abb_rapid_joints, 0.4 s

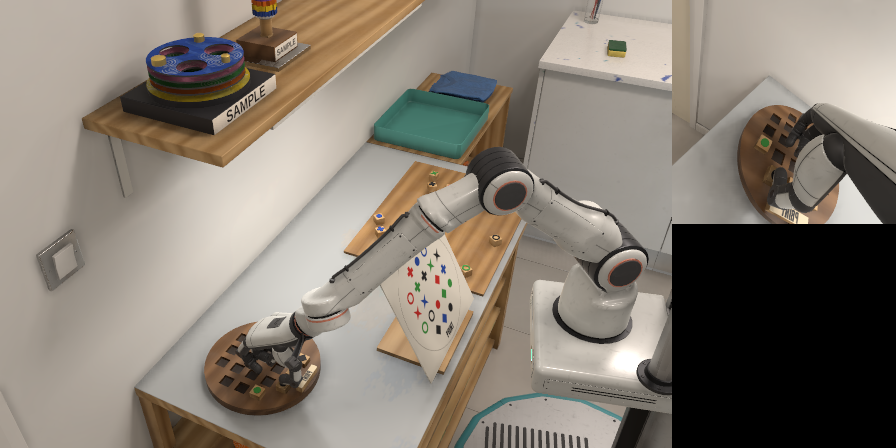R joints -24 44 88 -64 32 77, 748 236 793, 1 0 -100, 96 -26 1, 27, tips 23 33 154, 23 100 156, 9 62 105, -14 57 94, -31 56 84. Torso joints 486. Base. Camera 368 1173 1971, 18 -78 -60, -98 -22 -2
MoveAbsJ [-24.4,44.3,88.2,-63.7,32.4,77.2], vmax, fine, tool0;
g_MoveTo 26.7;
Set_thumb [23.3,33.3,153.6];
Set_index [23.4,100.4,156.2];
Set_middle [9.2,62.3,105.5];
Set_ring [-14.2,56.7,93.8];
Set_little [-30.5,55.6,84.1];
Set_torso [485.7];
Set_base [0.0,0.0,0.0];

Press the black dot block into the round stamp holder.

MoveAbsJ [-24.5,46.6,89.0,-68.5,30.8,83.6], vmax, fine, tool0;
g_MoveTo 27.0;
Set_thumb [23.6,32.5,154.7];
Set_index [23.3,100.4,156.1];
Set_middle [9.2,62.3,105.6];
Set_ring [-14.3,56.5,93.4];
Set_little [-30.2,55.5,84.2];
Set_torso [484.7];
Set_base [0.0,0.1,0.0];
